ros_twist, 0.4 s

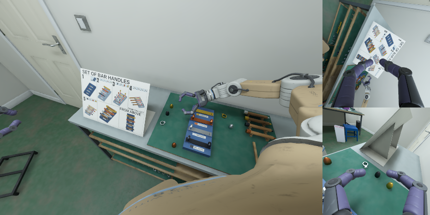R 438 -322 924, 32 86 -39, 94 -23 27, 44, tips 0 -31 130, 0 30 131. L 463 271 1131, 55 -50 -67, 77 0 64, 14, tips 0 16 146, 0 -15 147. Base. Head -26 49. Camera 88 -35 1411, 59 -29 -75, -44 -90 0

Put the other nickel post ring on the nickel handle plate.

right_twist: {linear: {x: 0.005, y: 0.152, z: -0.011}, angular: {x: -1.08, y: -0.68, z: 1.22}}
right_gripper: {position: 0.044}
right_thumb: {thumb_x: 0.000, thumb_y: 0.000, thumb_z: 0.000}
right_index: {index_x: 0.000, index_y: 0.000, index_z: 0.000}
left_twist: {linear: {x: 0.000, y: 0.001, z: 0.000}, angular: {x: 0.00, y: 0.00, z: 0.00}}
left_gripper: {position: 0.014}
left_thumb: {thumb_x: 0.000, thumb_y: 0.000, thumb_z: 0.000}
left_index: {index_x: 0.000, index_y: 0.000, index_z: 0.000}
cmd_vel: {linear: {x: 0.000, y: 0.000}, angular: {z: 0.000}}
head: {pan: 0.00, tilt: 0.00}
